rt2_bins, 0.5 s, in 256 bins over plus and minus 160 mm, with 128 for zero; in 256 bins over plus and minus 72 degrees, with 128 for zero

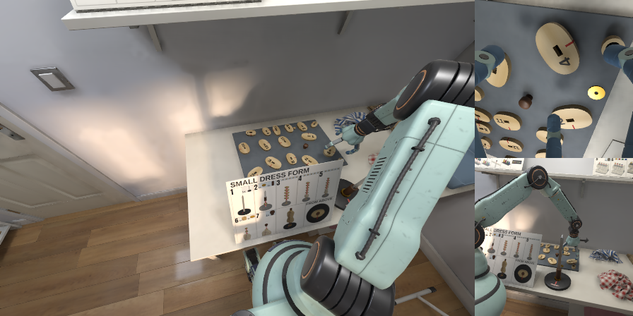R 431 -421 99, 28 -2 -96, -86 43 -27, 109, tips 0 -62 146, 54 31 147, -54 31 147. Base. Camera 42 194 725, 55 -13 -82, -22 -97 0

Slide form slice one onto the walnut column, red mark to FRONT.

0 222 155 113 122 130 135 60 128 128 128 128 128 128 128 128 128 128 128 128
